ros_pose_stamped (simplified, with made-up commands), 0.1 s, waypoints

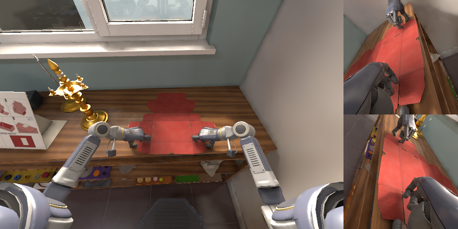R 427 -160 0, 5 13 -99, 34 93 14, 29, tips 16 17 107, 16 78 108, 6 44 74, -10 40 66, -22 39 60. L 428 162 1, 5 -13 -99, -34 93 -14, 30, tips 15 -15 107, 16 -77 108, 6 -44 74, -10 -40 66, -21 -39 60. Base. Head 0 50. Camera 108 0 632, 64 0 -77, 0 -100 0
right_pose: {position: {x: 0.4274, y: -0.1600, z: 0.0004}, orientation: {x: 0.175, y: 0.982, z: 0.067, w: 0.014}}
right_gripper: {position: 0.0289}
right_thumb: {thumb_x: 0.0156, thumb_y: 0.0167, thumb_z: 0.1071}
right_index: {index_x: 0.0159, index_y: 0.0777, index_z: 0.1077}
right_middle: {middle_x: 0.0062, middle_y: 0.0435, middle_z: 0.0741}
right_ring: {ring_x: -0.0096, ring_y: 0.0401, ring_z: 0.0661}
right_little: {little_x: -0.0215, little_y: 0.0390, little_z: 0.0597}
left_pose: {position: {x: 0.4278, y: 0.1619, z: 0.0009}, orientation: {x: -0.174, y: 0.982, z: -0.067, w: 0.013}}
left_gripper: {position: 0.0305}
left_thumb: {thumb_x: 0.0154, thumb_y: -0.0151, thumb_z: 0.1074}
left_index: {index_x: 0.0159, index_y: -0.0774, index_z: 0.1080}
left_middle: {middle_x: 0.0062, middle_y: -0.0437, middle_z: 0.0740}
left_ring: {ring_x: -0.0096, ring_y: -0.0400, ring_z: 0.0663}
left_little: {little_x: -0.0213, little_y: -0.0389, little_z: 0.0597}
base: {forward: 0.0000, left: 0.0000, turn_left: 0.000}
head: {pan: 0.001, tilt: 0.872}

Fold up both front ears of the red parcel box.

right_pose: {position: {x: 0.4285, y: -0.1602, z: -0.0001}, orientation: {x: 0.174, y: 0.982, z: 0.069, w: 0.013}}
right_gripper: {position: 0.0316}
right_thumb: {thumb_x: 0.0157, thumb_y: 0.0141, thumb_z: 0.1076}
right_index: {index_x: 0.0158, index_y: 0.0778, index_z: 0.1078}
right_middle: {middle_x: 0.0062, middle_y: 0.0435, middle_z: 0.0742}
right_ring: {ring_x: -0.0096, ring_y: 0.0401, ring_z: 0.0662}
right_little: {little_x: -0.0205, little_y: 0.0387, little_z: 0.0595}
left_pose: {position: {x: 0.4290, y: 0.1609, z: -0.0006}, orientation: {x: -0.175, y: 0.982, z: -0.067, w: 0.019}}
left_gripper: {position: 0.0339}
left_thumb: {thumb_x: 0.0165, thumb_y: -0.0104, thumb_z: 0.1066}
left_index: {index_x: 0.0159, index_y: -0.0775, index_z: 0.1081}
left_middle: {middle_x: 0.0062, middle_y: -0.0438, middle_z: 0.0736}
left_ring: {ring_x: -0.0097, ring_y: -0.0402, ring_z: 0.0665}
left_little: {little_x: -0.0210, little_y: -0.0390, little_z: 0.0592}
base: {forward: -0.0005, left: 0.0004, turn_left: 0.000}
head: {pan: -0.003, tilt: 0.866}
